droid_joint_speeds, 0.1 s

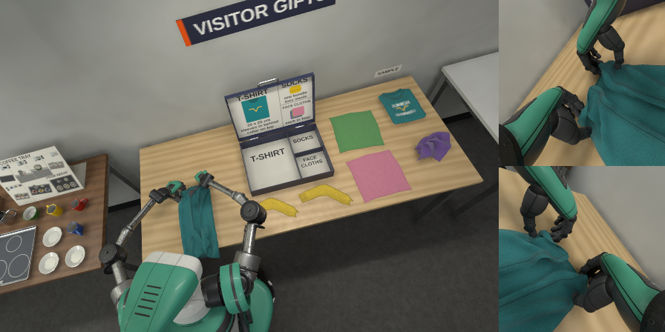R joints 109 29 -108 74 86 -41 21, 684 -77 816, 0 1 -100, 88 48 0, 29, tips 15 24 124, 21 68 125, 4 67 125, -13 66 121, -28 68 109. L joints 94 30 -85 77 70 -52 20, 671 58 816, 0 -1 -100, -86 51 -1, 26, tips 15 -24 125, 21 -64 126, 4 -65 125, -13 -66 122, -28 -70 110. Torso joints 159. Base. Camera -80 -421 2270, 48 4 -87, -21 -97 -16

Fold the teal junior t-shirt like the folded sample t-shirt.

[0.01, 0.03, -0.01, 0.04, -0.02, 0.00, 0.03, 0.77, -0.001, 0.015, 0.000, 0.000, -0.012, 0.000, 0.000, -0.013, 0.000, 0.000, -0.016, 0.000, 0.000, -0.016, 0.000, 0.00, 0.03, 0.00, 0.05, -0.01, 0.00, 0.02, 0.86, -0.004, -0.018, -0.004, 0.000, 0.024, -0.004, 0.000, 0.016, 0.000, 0.000, 0.016, 0.000, 0.000, 0.022, 0.000, 0.000, 0.000, 0.000, 0.00]
